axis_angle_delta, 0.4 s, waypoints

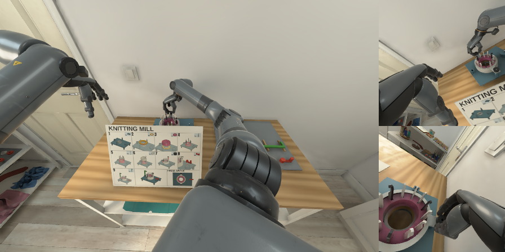R 573 -594 922, -1 1 -100, 97 26 0, 18, tips 17 28 124, 25 62 125, 6 63 124, -14 43 56. L 603 -232 1166, 0 1 -100, -65 76 0, 96, tips 17 13 122, 29 -106 123, 6 -107 125, -18 -107 121. Base. Head -58 42. Camera 94 -71 1425, 39 -63 -67, -85 -53 0

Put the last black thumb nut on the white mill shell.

right position: 0.0 0.0 0.0; rotation: 0.95 -0.31 -0.08 0.1; gripper: 1.6; index: 0.0 0.0 0.0; middle: 0.0 0.0 0.0; ring: 0.0 0.0 0.0
left position: 0.0 0.0 0.0
base: 0.0 0.0 0.0
